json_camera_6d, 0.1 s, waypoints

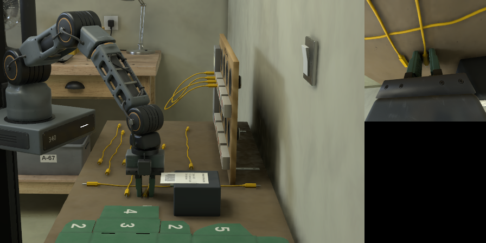R -94 177 1559, -1 97 24, 100 1 -1, 20. Base. Camera 568, 1 -97 -25
{"arm": {"position": [-0.094, 0.177, 1.559], "rotation": [0.007, -0.242, 0.970, 1.000, 0.009, -0.005], "gripper": 0.020}, "base": [0.000, 0.000, 0.000]}

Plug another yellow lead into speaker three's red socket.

{"arm": {"position": [-0.094, 0.178, 1.559], "rotation": [0.008, -0.240, 0.971, 1.000, 0.009, -0.006], "gripper": 0.000}, "base": [0.000, 0.000, 0.000]}
